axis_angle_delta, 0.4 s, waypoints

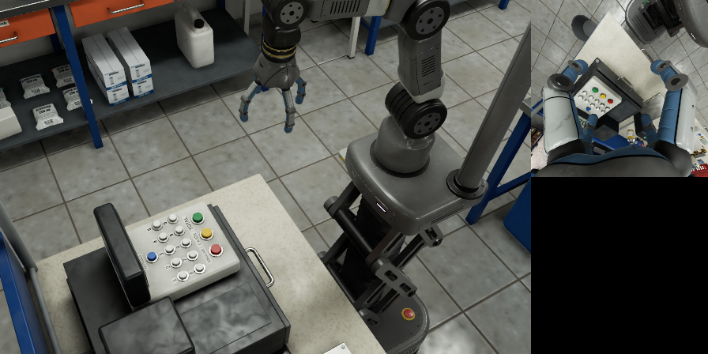R 362 -55 364, 5 0 -100, 0 100 0, 107, tips 0 -61 123, 60 0 123, 0 60 123, -60 0 123. Camera 776 613 1091, -33 -55 -77, -87 48 3

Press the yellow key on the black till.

position: 5.2 3.2 1.2; rotation: 0.00 -1.00 0.00 13.3; gripper: 8.1; thumb: 0.0 1.0 0.0; index: -1.8 0.0 0.0; middle: 0.0 -1.8 0.0; ring: 1.8 0.0 0.0
